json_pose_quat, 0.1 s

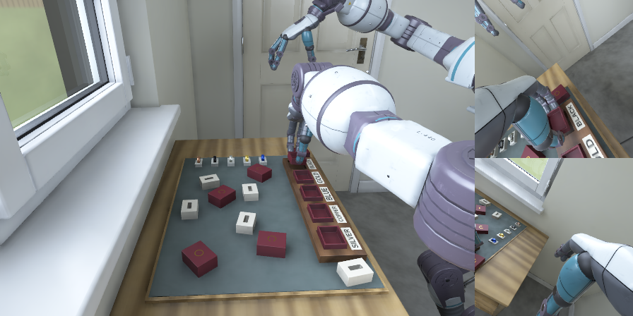R 589 -512 264, 0 0 -100, 100 0 0, 119, tips 21 -14 152, 30 130 154, 6 130 155. L 635 -188 68, 9 7 -99, 2 100 7, 51, tips 21 -21 153, 34 -92 154, 9 -92 154. Base. Camera 843 619 452, -4 -90 -44, -100 5 -1
{"right": {"position": [0.589, -0.512, 0.264], "rotation": [0.000, 0.707, 0.707, 0.000], "gripper": 0.119, "thumb": [0.021, -0.014, 0.152], "index": [0.030, 0.130, 0.154], "middle": [0.006, 0.130, 0.155]}, "left": {"position": [0.635, -0.188, 0.068], "rotation": [0.046, 0.012, 0.998, 0.033], "gripper": 0.051, "thumb": [0.021, -0.021, 0.153], "index": [0.034, -0.092, 0.154], "middle": [0.009, -0.092, 0.154]}, "base": [0.000, 0.000, 0.000]}

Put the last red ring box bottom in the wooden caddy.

{"right": {"position": [0.589, -0.512, 0.265]}, "left": {"position": [0.634, -0.187, 0.065], "rotation": [0.046, 0.012, 0.998, 0.038], "gripper": 0.036, "thumb": [0.022, -0.040, 0.150], "index": [0.033, -0.083, 0.153], "middle": [0.009, -0.082, 0.152]}}
